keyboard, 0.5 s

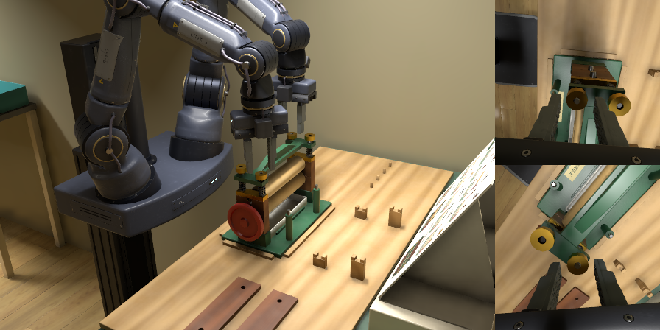R 6 471 1021, 0 100 -1, 97 0 23, 36. L 89 472 1241, 0 100 -1, 85 -1 -53, 36. Base. Camera 691, -2 42 91, 100 5 0

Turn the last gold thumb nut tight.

R> a21 r5 w14 i1 q15 L> d21 r6 s14 q15
